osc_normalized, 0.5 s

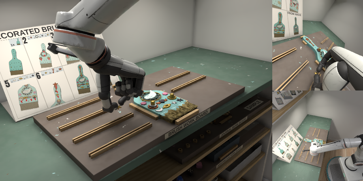R 544 -230 857, 0 -3 -100, -14 -99 3, 2, tips 25 50 155, 25 83 157, 10 64 89, -14 61 79, -31 59 72. Base. Camera 183 320 1205, 44 -80 -41, -89 -46 -4

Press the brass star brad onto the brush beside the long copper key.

[0.127, -0.703, -0.003, 0.000, 0.000, 0.000, 1.00, 0.000, 0.000, 0.000, 0.000, 0.000, 0.000, 0.000, 0.000, 0.000, 0.000, 0.000, 0.000, 0.000, 0.000, 0.000, 0.000, 0.000, 0.000]
